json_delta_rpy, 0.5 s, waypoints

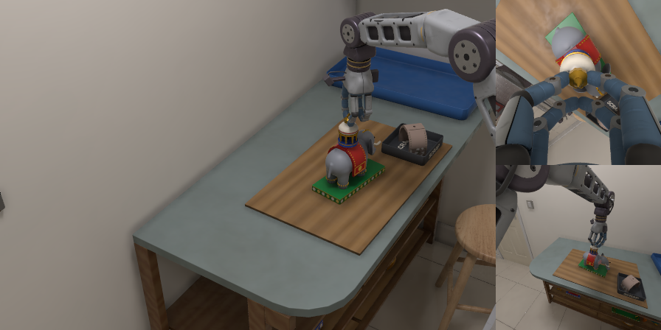R 887 -256 225, 1 0 -100, 70 -71 1, 17, tips 18 -16 146, 18 17 146, -18 5 142, -18 -5 142. Base. Camera 244 1106 1131, 49 -66 -58, -82 -57 -5

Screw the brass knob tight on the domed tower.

{"arm": {"position": {"x": -3.4, "y": 18.6, "z": -0.2}, "rotation": {"roll": 0.6, "pitch": 0.1, "yaw": -64.6}, "grip": 0.02, "thumb": {"thumb_x": 0.2, "thumb_y": 19.0, "thumb_z": -8.8}, "index": {"index_x": 0.0, "index_y": -28.0, "index_z": -13.2}, "middle": {"middle_x": 0.0, "middle_y": -15.1, "middle_z": -8.4}, "ring": {"ring_x": 0.0, "ring_y": 14.5, "ring_z": -7.4}}, "base": {"forward": 0.0, "left": -0.1, "turn_left": 0.0}}
